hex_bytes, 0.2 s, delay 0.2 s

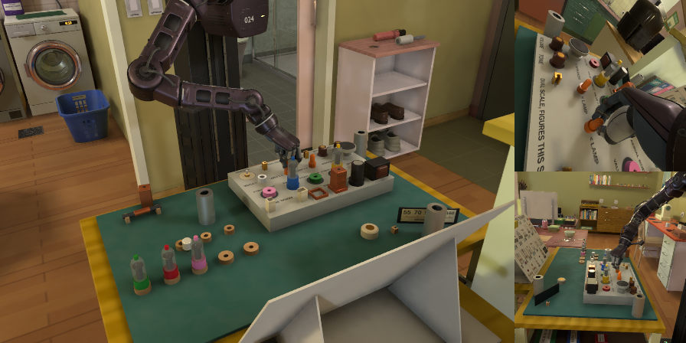R 63 556 1033, 0 100 0, 95 0 -31, 1, tips 3 35 101, 20 47 104, 5 49 104, -8 34 49, -18 34 44. Base. Camera 640, -2 49 87, 100 4 0

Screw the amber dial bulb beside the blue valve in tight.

7F58057F980F7FC826FFF8028267E57FD7E87F48007EA7F27F48097F7800800800800800800
